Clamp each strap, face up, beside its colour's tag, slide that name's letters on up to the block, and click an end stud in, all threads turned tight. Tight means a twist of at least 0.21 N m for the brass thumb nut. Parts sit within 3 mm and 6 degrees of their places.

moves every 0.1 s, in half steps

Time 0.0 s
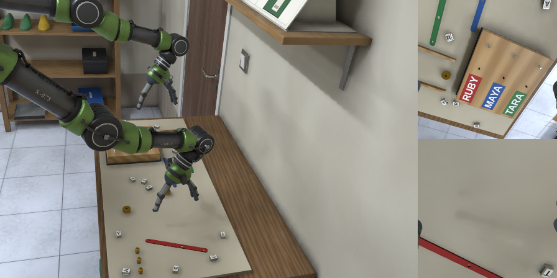C531 R489723511500600500584500554126t500425646i512574647m488574647e435636477 L463674597500600500416500446126t500575645i512426647m488426647e404586573

R496496497 L492496498
hold
hold
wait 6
R497498499501500497500 Lt500499500i500501500m500501500
R500500500506500490500 Lt500491500i500509500m500509500
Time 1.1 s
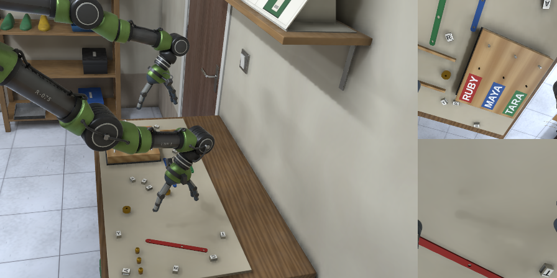C531 R489722511500600500584500554126t500425646i512574647m488574647e435637477 L463674597499600500416499446126t500575645i512426647m488426647e404587573

R505500497513502482500 Lt500488500i500512500m500512500
R513494490515504478500 Lt500489500i500511500m500511500
R530482483515506478500 Lt500489500i500511500m500511500
R557460471514510476500 Lt500489500i500511500m500511500
R586442457515514473500 Lt500489500i500511500m500511500
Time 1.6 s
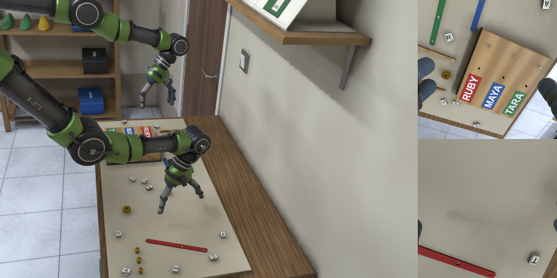C531 R495720509514599509585483551126t500425646i512574647m488574647e428645470 L463674597499600500416499446096t500558646i512444647m488444647e404587573

R606424443514520472500 Lt500489500i500511500m500511500
R615414431514522472500 L494498497t500489497i500511496m500511496
R617406426512524473500 Lt500489493i500511492m500511492
R615402422510522474500 Lt500488487i500513486m500513486
R609404424508522477500 Lt500488486i500512487m500512487
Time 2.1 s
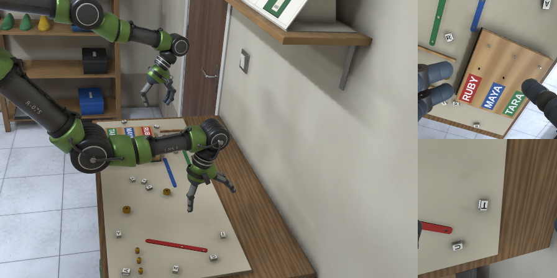C531 R519703496535592515586462535126t500425646i512574647m488574647e433644462 L463674597499600500416499446060t500540639i512463639m488463639e404587573

R597410428505520481500 Lt500489490i500511491m500511491
R575428442505516484500 Lt500489495i500510496m500510496
R551448460502512487500 Lt500490498i500506499m500506499
R527470478 Lt500495500i500505500m500505500
R509486491 Lt500499500i500501500m500501500
